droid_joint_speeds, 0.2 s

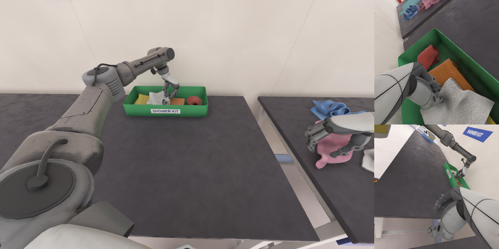R joints 81 75 -68 114 122 -59 -37, 568 -200 147, 1 0 -100, 3 100 0, 40, tips 14 23 134, 25 79 135, 6 79 135, -11 80 131. L joints 71 60 -59 54 102 -82 -55, 729 493 54, -14 26 -95, -44 85 30, 1, tips 16 -37 134, 26 -53 135, 7 -54 137, -12 -52 132. Torso joints 589. Base. Head 29 41. Camera 130 41 495, 66 36 -66, 48 -88 0

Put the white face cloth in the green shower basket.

[0.00, 0.00, 0.00, 0.00, 0.00, 0.00, 0.00, 0.61, 0.000, 0.000, 0.000, 0.000, 0.000, 0.000, 0.000, 0.000, 0.000, 0.000, 0.000, 0.000, 0.00, -0.01, 0.02, -0.04, 0.02, 0.01, -0.03, 1.00, -0.030, 0.182, 0.083, 0.033, -0.157, 0.056, 0.006, -0.124, 0.033, 0.000, -0.069, 0.002, 0.000, 0.000, 0.000, 0.00, 0.00, 0.00]
